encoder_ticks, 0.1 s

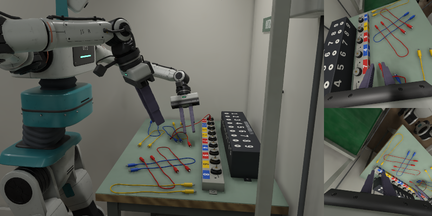R joints 114 71 -104 128 90 -70 30, 438 -236 1031, 37 20 -91, -48 87 0, 26. L joints 58 60 -70 89 101 -59 108, 517 246 851, 18 -52 -83, -98 -5 -18, 27. Torso joints 379. Base. Camera 551 -1053 1251, -12 97 -22, 99 12 1
3349,2856,866,3508,3068,1248,2384,26,2706,2728,1251,3058,3197,1379,3273,27,379,0,0,2048

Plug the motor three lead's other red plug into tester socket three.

3351,2855,867,3507,3070,1246,2383,26,2716,2722,1237,3037,3219,1371,3378,27,378,0,0,2048
